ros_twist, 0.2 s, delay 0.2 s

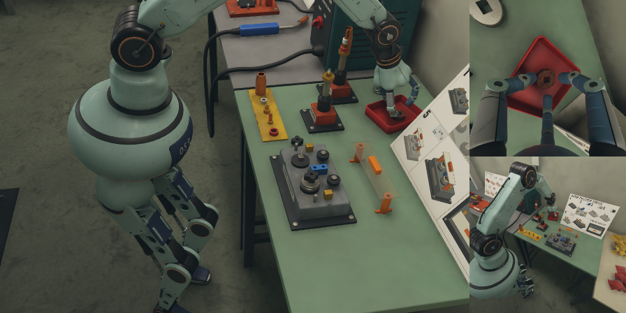R 608 249 45, 35 13 -93, 75 -63 19, 42, tips 0 -29 146, 24 14 146, -26 15 146. Base. Camera 505 -887 828, -23 70 -68, 95 31 0

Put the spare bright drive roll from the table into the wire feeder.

twist: {linear: {x: -0.057, y: 0.127, z: 0.039}, angular: {x: 0.10, y: 0.14, z: -0.16}}
gripper: {position: 0.045}
thumb: {thumb_x: 0.000, thumb_y: 0.000, thumb_z: 0.000}
index: {index_x: 0.000, index_y: 0.000, index_z: 0.000}
middle: {middle_x: 0.000, middle_y: 0.000, middle_z: 0.000}
cmd_vel: {linear: {x: 0.000, y: 0.000}, angular: {z: 0.00}}
